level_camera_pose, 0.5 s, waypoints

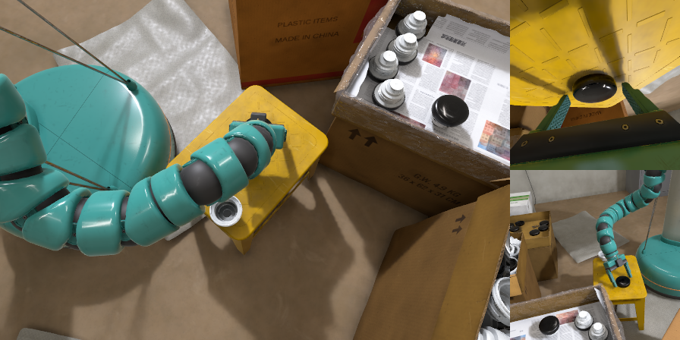R 12 677 346, 5 82 56, -100 0 9, 95. Camera 967, 0 94 33, 100 0 0
R503669336505582556400500509095

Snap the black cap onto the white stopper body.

R503670337505582556400500509055
